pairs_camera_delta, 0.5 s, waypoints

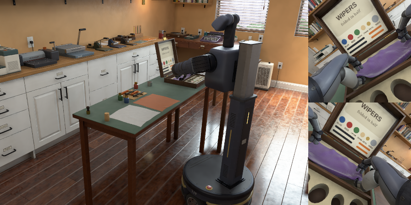R 325 -268 2577, -40 80 44, -79 -55 27, 25, tips 15 27 124, 24 67 125, 6 67 125, -10 41 66, -21 39 60. L 224 -211 2423, -30 74 60, 75 57 -33, 25, tips 15 -27 124, 24 -67 125, 7 -67 125, -10 -40 66, -21 -39 60. Base. Camera 1510, 3 -93 -37

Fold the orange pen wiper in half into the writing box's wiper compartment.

R: position x=+18 y=-24 z=-20 rotation rx=-1.6 ry=+0.9 rz=-2.2 grip=+9 thumb thumb_x=+0 thumb_y=-5 thumb_z=+0 index index_x=+0 index_y=+5 index_z=+0 middle middle_x=+0 middle_y=+6 middle_z=+0 ring ring_x=+0 ring_y=+0 ring_z=+0 little little_x=+1 little_y=+1 little_z=-1 | L: position x=+19 y=-24 z=-21 rotation rx=-2.1 ry=+0.9 rz=-2.3 grip=+9 thumb thumb_x=+0 thumb_y=+5 thumb_z=+0 index index_x=+0 index_y=-5 index_z=+0 middle middle_x=+0 middle_y=-6 middle_z=+0 ring ring_x=+0 ring_y=+0 ring_z=+0 little little_x=+0 little_y=+0 little_z=+0 | base forward=+0 left=+0 turn_left=+0.0
